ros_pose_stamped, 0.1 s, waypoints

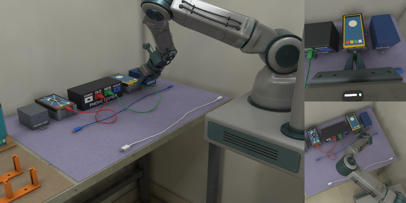R 674 -3 55, 67 3 -75, 3 -100 -1, 12. Camera -340 937 537, 65 -65 -38, -71 -70 -2
pose: {position: {x: 0.6745, y: -0.0032, z: 0.0546}, orientation: {x: -0.934, y: -0.014, z: -0.357, w: 0.010}}
gripper: {position: 0.0118}

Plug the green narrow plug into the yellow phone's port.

pose: {position: {x: 0.6785, y: -0.0032, z: 0.0539}, orientation: {x: -0.934, y: -0.015, z: -0.357, w: 0.010}}
gripper: {position: 0.0000}
